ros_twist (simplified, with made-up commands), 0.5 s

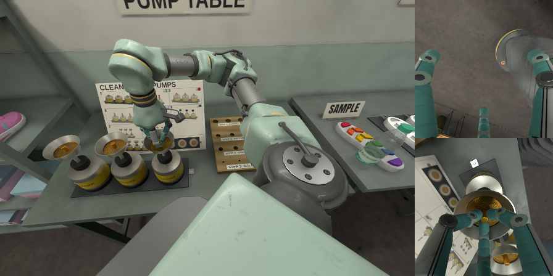R 404 -211 196, 0 0 -100, 13 99 0, 8, tips 0 -11 146, 11 6 146, -11 6 146. L 301 384 188, 0 0 -100, 33 -95 0, 142, tips 0 82 147, 71 -41 147, -71 -41 147. Base. Head -50 48. Camera 75 -60 568, 43 -52 -74, -77 -64 0

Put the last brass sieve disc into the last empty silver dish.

right_twist: {linear: {x: 0.000, y: 0.000, z: 0.000}, angular: {x: 0.00, y: 0.00, z: 0.00}}
right_gripper: {position: 0.012}
right_thumb: {thumb_x: 0.000, thumb_y: -0.022, thumb_z: 0.008}
right_index: {index_x: 0.022, index_y: 0.012, index_z: 0.011}
right_middle: {middle_x: -0.026, middle_y: 0.015, middle_z: 0.012}
left_twist: {linear: {x: 0.000, y: 0.000, z: 0.000}, angular: {x: 0.00, y: 0.00, z: 0.00}}
left_gripper: {position: 0.142}
left_thumb: {thumb_x: 0.000, thumb_y: 0.000, thumb_z: 0.000}
left_index: {index_x: 0.000, index_y: 0.000, index_z: 0.000}
left_middle: {middle_x: 0.000, middle_y: 0.000, middle_z: 0.000}
cmd_vel: {linear: {x: 0.000, y: 0.000}, angular: {z: 0.000}}
head: {pan: 0.00, tilt: 0.00}
